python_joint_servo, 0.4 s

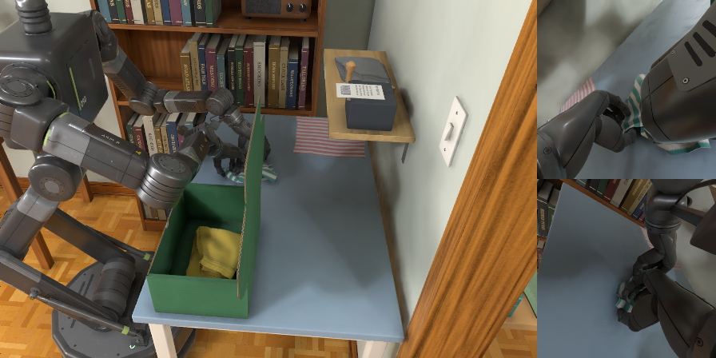R joints 65 11 -100 92 33 -47 50, 403 123 774, 2 3 -100, 63 78 4, 25, tips 16 30 122, 21 69 125, 4 71 125, -12 69 122, -27 70 109. L joints 15 26 -22 103 23 -65 11, 485 193 776, 6 -2 -100, -96 27 -6, 28, tips 16 -29 123, 21 -72 124, 4 -72 124, -12 -70 122, -28 -72 109. Torso joints 311. Base. Camera 526 -984 1623, 1 78 -62, 100 0 1
right.servo_j([1.137, 0.191, -1.747, 1.602, 0.575, -0.822, 0.871])
right.gripper.move(0.025)
right.move_thumb(0.016, 0.030, 0.122)
right.move_index(0.021, 0.069, 0.125)
right.move_middle(0.004, 0.071, 0.125)
right.move_ring(-0.012, 0.069, 0.122)
right.move_little(-0.027, 0.070, 0.109)
left.servo_j([0.267, 0.456, -0.386, 1.794, 0.398, -1.128, 0.192])
left.gripper.move(0.028)
left.move_thumb(0.016, -0.029, 0.123)
left.move_index(0.021, -0.072, 0.124)
left.move_middle(0.004, -0.072, 0.124)
left.move_ring(-0.012, -0.070, 0.122)
left.move_little(-0.028, -0.072, 0.109)
torso.move(0.311)
base.move(0.000, 0.000, 0.000)

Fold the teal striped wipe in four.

right.servo_j([1.136, 0.184, -1.746, 1.589, 0.579, -0.817, 0.868])
right.gripper.move(0.012)
right.move_thumb(0.016, 0.037, 0.121)
right.move_index(0.021, 0.062, 0.124)
right.move_middle(0.004, 0.066, 0.125)
right.move_ring(-0.012, 0.064, 0.122)
right.move_little(-0.027, 0.066, 0.109)
left.servo_j([0.272, 0.452, -0.390, 1.784, 0.397, -1.129, 0.190])
left.gripper.move(0.014)
left.move_thumb(0.016, -0.038, 0.121)
left.move_index(0.021, -0.064, 0.124)
left.move_middle(0.004, -0.066, 0.124)
left.move_ring(-0.012, -0.065, 0.122)
left.move_little(-0.028, -0.066, 0.109)
